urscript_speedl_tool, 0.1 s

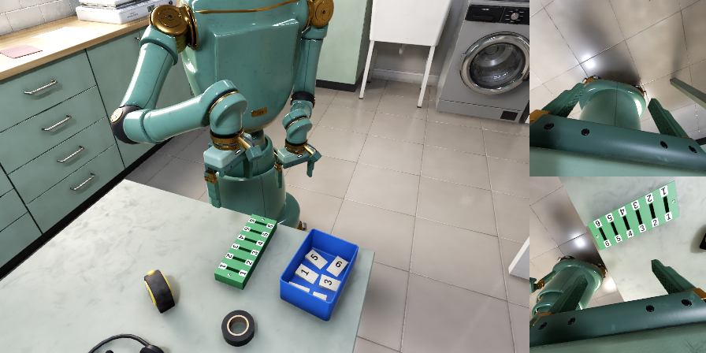R -84 498 611, 1 100 0, -55 0 -84, 110. L 86 707 909, 0 100 1, -88 0 -47, 110. Camera 1349, -1 61 79, 100 2 0

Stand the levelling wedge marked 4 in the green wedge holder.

speedl(in_tool([0.000, 0.000, 0.000, 0.00, 0.00, 0.00]), a=5) # right
rq_move(0) # right
speedl(in_tool([0.003, 0.002, 0.095, 0.00, 0.00, 0.00]), a=5) # left
rq_move(0) # left
